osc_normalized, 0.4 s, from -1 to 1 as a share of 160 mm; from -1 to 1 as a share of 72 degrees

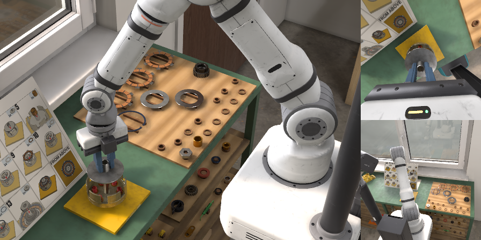R 469 211 138, 0 0 -100, -48 -88 0, 19. Base. Camera -191 1011 1192, 37 -65 -66, -86 -51 2

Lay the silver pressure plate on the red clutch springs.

[0.002, 0.003, -0.045, 0.000, 0.000, 0.000, 0.82, 0.000, 0.000, 0.000]
